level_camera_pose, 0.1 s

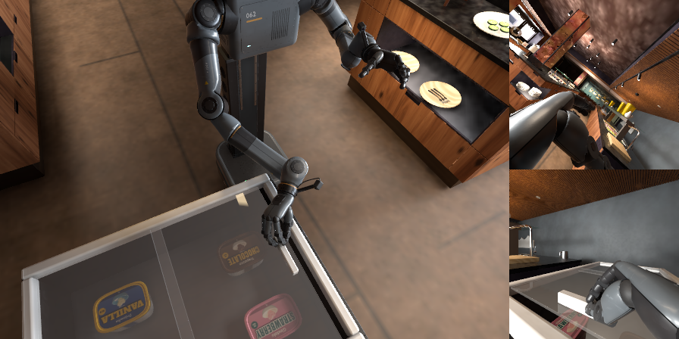R 82 825 313, 11 67 -73, -74 -44 -52, 4, tips 17 35 123, 24 49 122, 6 64 124, -13 56 121. L 392 573 744, -42 5 -91, -87 25 42, 96, tips 17 13 122, 29 -106 124, 6 -107 125, -18 -107 121. Camera 1757, 0 82 57, 100 0 0
R520706328511567427426456448004t500500500i500500500m500500500r500500500 L598643436458505409413525542096t500500500i500500500m500500500r500500500

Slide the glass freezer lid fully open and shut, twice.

R509706323511567427426456449000t504527488i499493497m500491496r500493497 L598643436458506409413525542096
